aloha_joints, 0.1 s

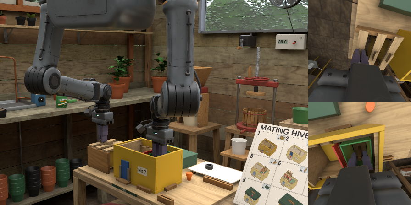R joints -9 10 -44 95 -6 -82 56, 254 -29 912, 0 0 -100, -10 -100 0, 20. L joints -23 -6 14 106 -4 -82 -17, 277 304 926, 0 0 -100, -10 -100 0, 7. Torso joints 776. Base. Camera -721 -776 1338, 77 61 -17, 62 -78 1
[-0.408, -0.100, 0.238, 1.849, -0.062, -1.427, -0.296, 0.07, -0.163, 0.168, -0.761, 1.663, -0.098, -1.429, 0.970, 0.22, 0.776, 0.000, 0.000, 0.000]

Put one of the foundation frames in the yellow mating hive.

[-0.416, -0.107, 0.240, 1.900, -0.065, -1.469, -0.298, 0.00, -0.171, 0.170, -0.755, 1.705, -0.099, -1.464, 0.967, 0.22, 0.776, 0.000, 0.000, 0.000]
